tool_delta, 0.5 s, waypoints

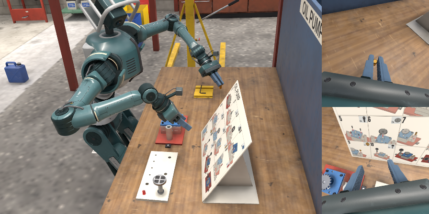R 41 716 1077, 62 77 16, 26 0 -97, 58. L 248 790 1536, 48 64 -60, -78 1 -62, 10. Base. Camera 1743, -4 51 86, 100 8 0

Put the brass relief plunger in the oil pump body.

R500500500 L546697505474500521490 B500500500
